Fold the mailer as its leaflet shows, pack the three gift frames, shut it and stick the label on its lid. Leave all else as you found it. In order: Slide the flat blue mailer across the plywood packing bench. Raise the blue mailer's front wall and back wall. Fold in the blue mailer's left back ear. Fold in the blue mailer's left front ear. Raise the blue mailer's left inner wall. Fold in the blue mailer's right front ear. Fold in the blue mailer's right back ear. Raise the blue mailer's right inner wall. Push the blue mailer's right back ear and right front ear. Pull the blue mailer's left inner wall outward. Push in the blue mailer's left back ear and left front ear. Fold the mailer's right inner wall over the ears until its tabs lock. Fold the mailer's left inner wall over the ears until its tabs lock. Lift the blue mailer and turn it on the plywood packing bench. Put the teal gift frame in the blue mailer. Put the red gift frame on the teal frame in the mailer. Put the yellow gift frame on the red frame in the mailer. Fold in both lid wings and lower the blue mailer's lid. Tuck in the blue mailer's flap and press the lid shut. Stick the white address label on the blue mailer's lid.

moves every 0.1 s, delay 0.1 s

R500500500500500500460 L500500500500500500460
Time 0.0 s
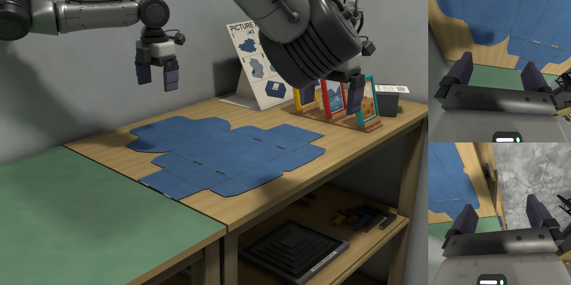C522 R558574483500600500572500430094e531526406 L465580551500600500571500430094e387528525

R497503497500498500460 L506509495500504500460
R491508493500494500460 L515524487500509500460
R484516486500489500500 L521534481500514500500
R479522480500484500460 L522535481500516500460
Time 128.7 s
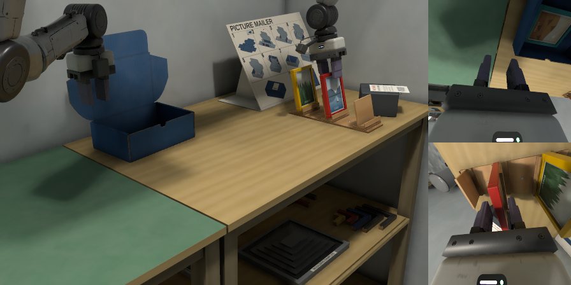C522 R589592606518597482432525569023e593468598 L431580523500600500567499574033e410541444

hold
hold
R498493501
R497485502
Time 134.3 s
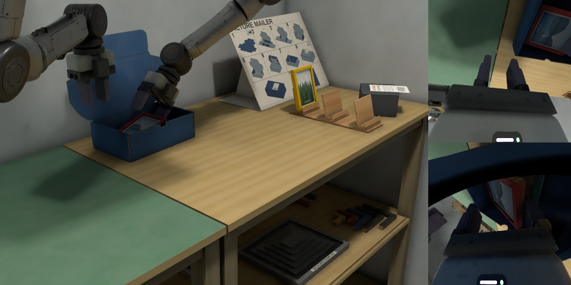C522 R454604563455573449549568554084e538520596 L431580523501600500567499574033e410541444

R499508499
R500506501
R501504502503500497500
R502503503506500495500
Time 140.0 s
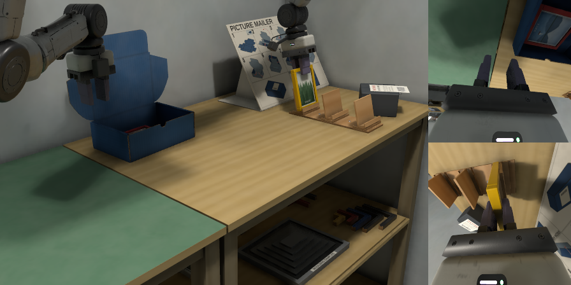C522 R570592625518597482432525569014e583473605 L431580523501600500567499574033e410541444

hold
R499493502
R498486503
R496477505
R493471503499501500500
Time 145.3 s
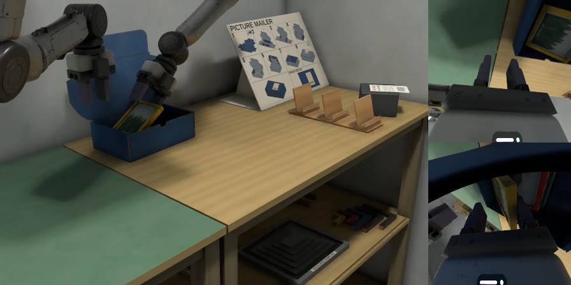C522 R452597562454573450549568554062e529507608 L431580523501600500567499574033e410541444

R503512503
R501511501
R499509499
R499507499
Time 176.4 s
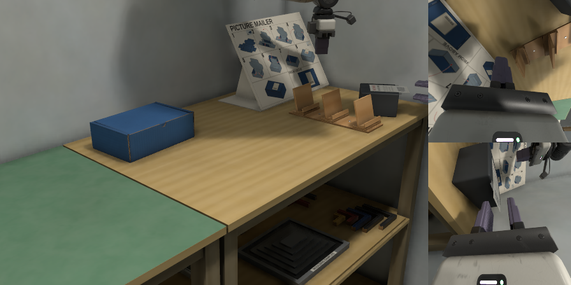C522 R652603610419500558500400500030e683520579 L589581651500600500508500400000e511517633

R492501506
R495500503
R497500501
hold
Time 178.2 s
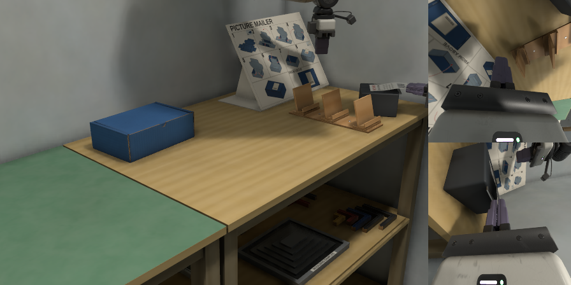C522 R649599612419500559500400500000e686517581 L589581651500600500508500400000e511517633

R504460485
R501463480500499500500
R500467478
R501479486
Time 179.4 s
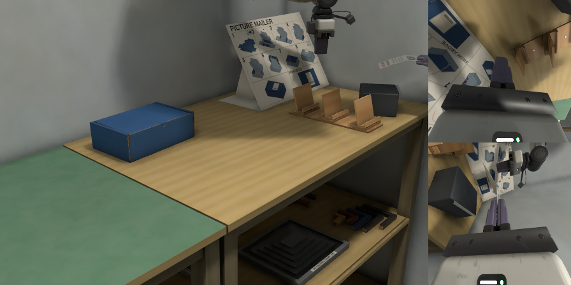C522 R649577602418500557500400500000e700496576 L587581650500600500509500400000e509517631

B474526520
B469532525
B465537529
B462541532
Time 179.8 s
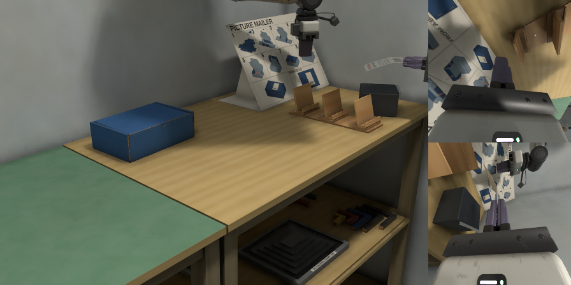C522 R635577597415500553500400500000e688497574 L571581640500600500515500401000e495517618

B459546535
B458551537
B457555538
B457557539
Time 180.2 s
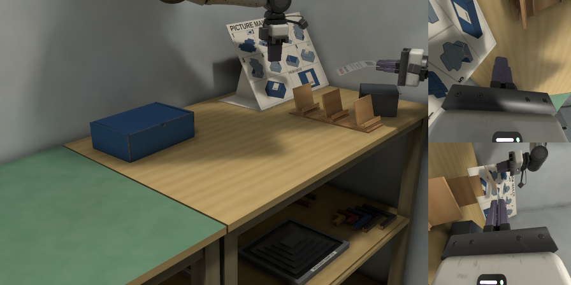C522 R608577585409500542500400500000e660497568 L539581621500600500526500403000e462517586

B459559540
B460560541
B462560540
B466560538
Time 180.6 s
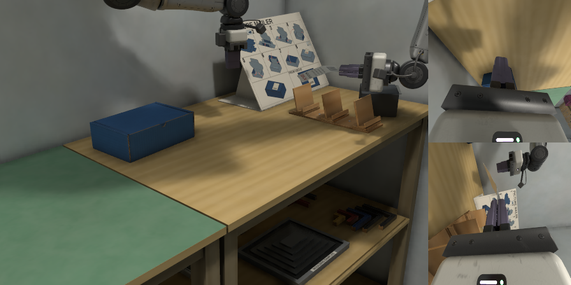C522 R582577574406500533500400500000e639497563 L510581603500600500536500407000e440517564

B470558537
B473554534
B476550531
B480545528
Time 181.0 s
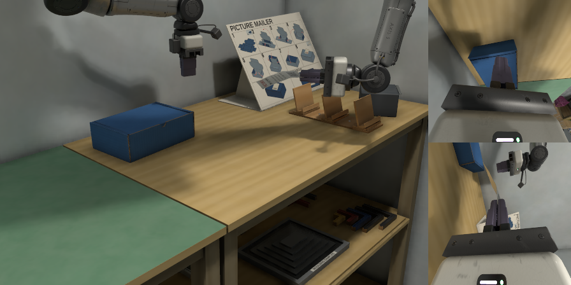C522 R554577561403500522500400500000e612497557 L479581582500600500546500411000e414517536

B484539524
B487532520
B491525515
B494517511
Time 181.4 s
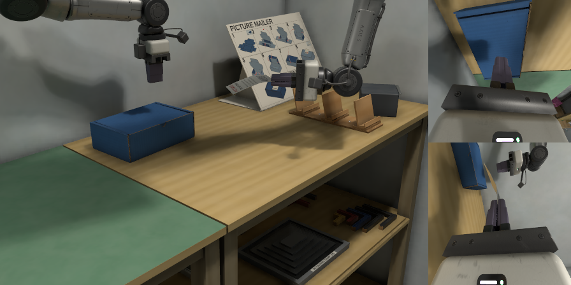C522 R534577551401500515500400500000e591497552 L458581566500600500553500415000e395517514

B497509506
hold
hold
hold
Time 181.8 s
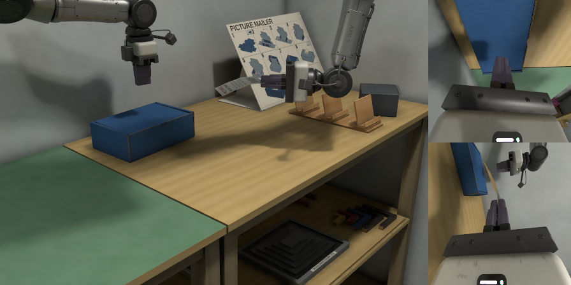C522 R530577550401500513500400500000e588497551 L454581564500600500554500416000e393517512

hold
hold
hold
hold
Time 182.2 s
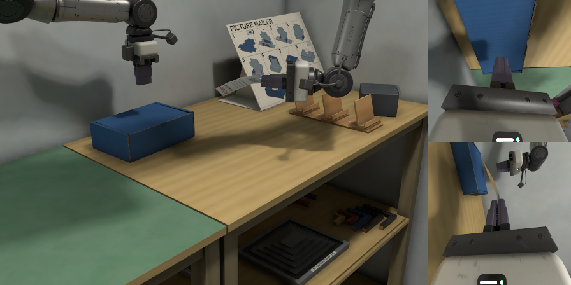C522 R530577550401500513500400500000e588497551 L454581564500600500554500416000e393517512

R489501500500504499500 L492509509500492500500
R477502501500508499500 L484515518500485500500
R463503502499513498500 L480504522500482500500
R454504503499517498500 L482489521500483500500
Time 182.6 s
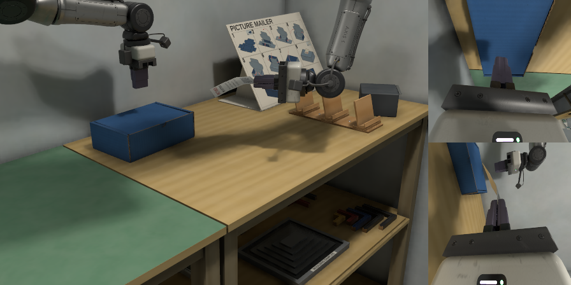C522 R524578551402501521499400500000e588498551 L450585569500600500565500424000e395518512

R449504503499519497500 L489488514500489500500
R449505502499519497500 L495495505
R450504501499519497500
R450504502500519497500
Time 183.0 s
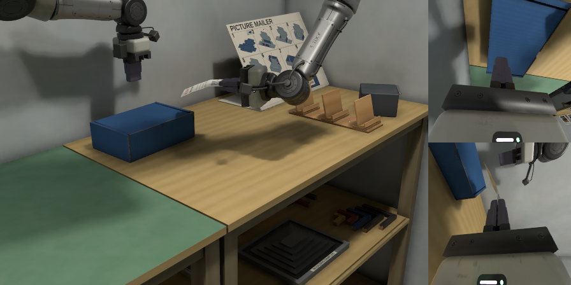C522 R500580552413506550495400503000e581509547 L446581574500600500574500433000e394516513

R450504503500519497500e473533489 L500500500
R451504502499519497500e469534488
R451504502499519497500e465535484
R451505501499519497500e461536481
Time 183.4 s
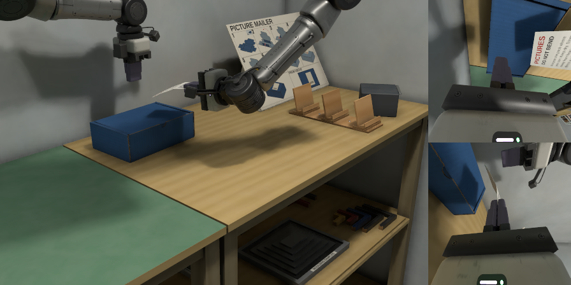C522 R482581553428509569492400505000e572519544 L446581574500600500574500433000e394516513

R453507502499519497500
R458510502499519497500
R471514502500515498500
R484516502500511499500
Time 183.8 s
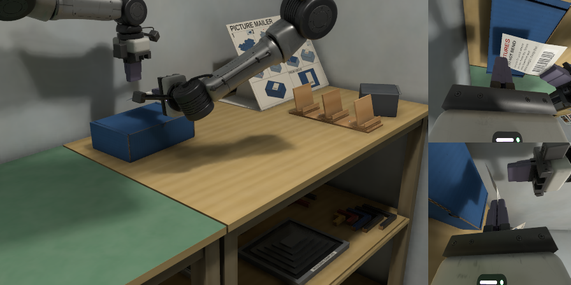C522 R462586554452512587490401509000e551536533 L446581573500600500574500433000e394516513

R495511501500506499500
R499504500
hold
hold
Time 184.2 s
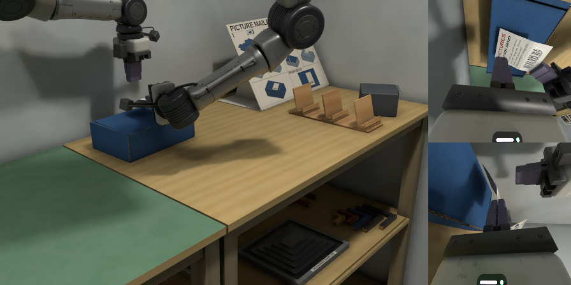C522 R460588555457513589490401509000e547538530 L446581574500600500574500433000e394516513

hold
hold
R502514499500499500500
R503526498500498500500 L500503500
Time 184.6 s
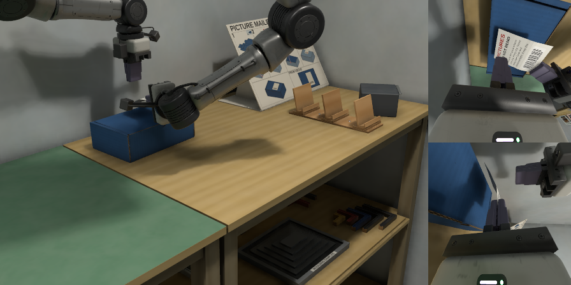C522 R461590555456513589490401509000e546539530 L446581574500600500574500433000e394516513

R502527497 L500518498500499500500
R501519498 L501534497
R501510499 L502542497500499500500
R501503499 L502541497
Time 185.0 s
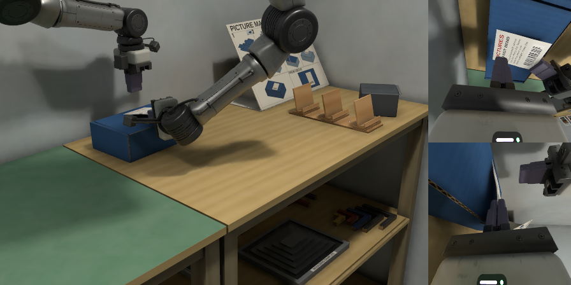C522 R461599554455513588490401509000e543540528 L446593573500600499575500434000e400520512

L501531498501499500500
L500519499
L500512501
R500500501500500500515 L500509501
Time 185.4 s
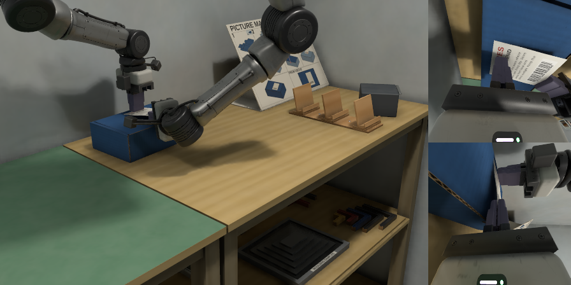C522 R461599554455513588490401509000e543540528 L447603572500600500576500435000e406522511

R500499500
R500498500 L500503500
R501498499
R503498498
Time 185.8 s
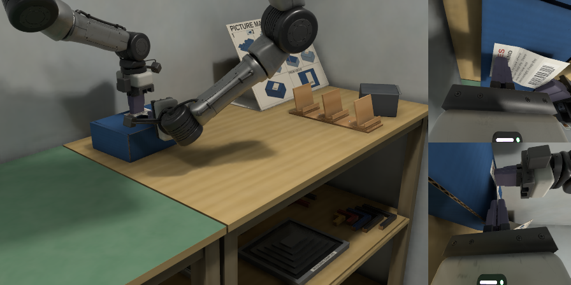C522 R461598554455513588490401509008e543540528 L447603572500600500576500435000e406522511

R505498497
R507499495
R512500490e508498500
R515500487
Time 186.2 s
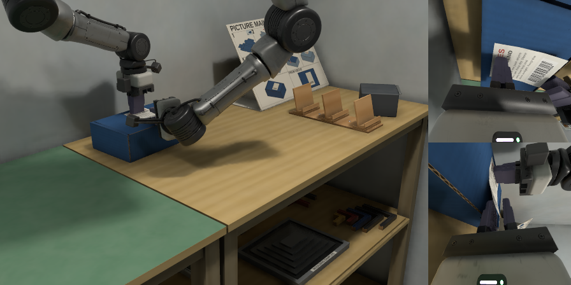C522 R464598551455513588490401509016e546540527 L447603572500600500576500435000e406522511

R511500491
hold
hold
hold
hold
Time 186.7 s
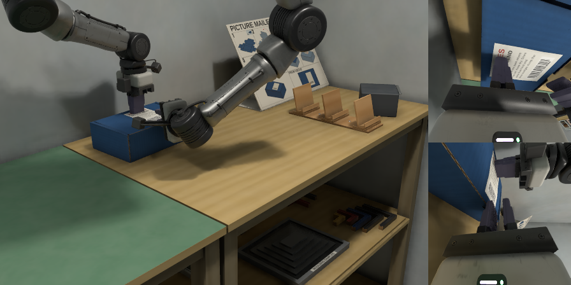C522 R467598549455513588490401509016e547539527 L447603572500600500576500435000e406522511

R501500500
hold
R502500500
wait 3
R508503494
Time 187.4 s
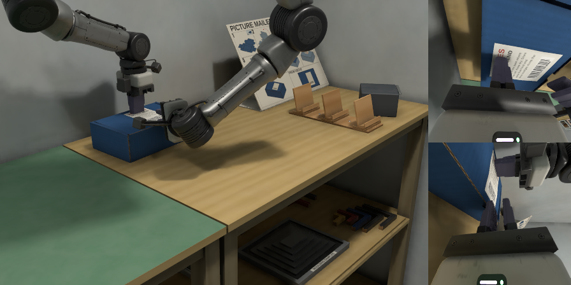C522 R467598549455513588490401509016e548539527 L447603572500600500576500435000e406522511

R514508489
R511520491
R501528499 L501503499
R494522504 L504503497
